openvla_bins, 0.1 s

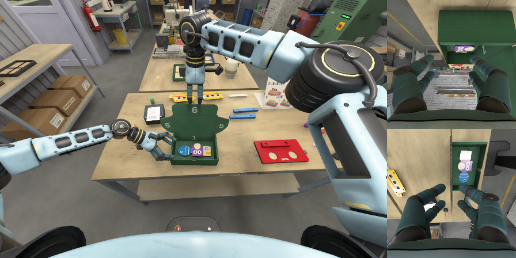R 6 -125 512, 0 61 79, -1 79 -61, 23, tips 19 -18 131, 19 21 131, -19 20 131, -19 -20 131. L -105 92 590, 76 41 50, 2 -79 62, 64, tips 19 40 131, 19 -39 131, -19 -43 131, -19 44 131. Base. Head 0 52. Camera 1493, 0 -62 -79

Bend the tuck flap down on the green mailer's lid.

128 128 128 128 128 128 34 128 129 128 128 127 128 128 127 128 128 129 128 128 128 128 128 128 128 125 128 127 128 128 129 128 128 129 128 128 127 128 128 128 128 128 128
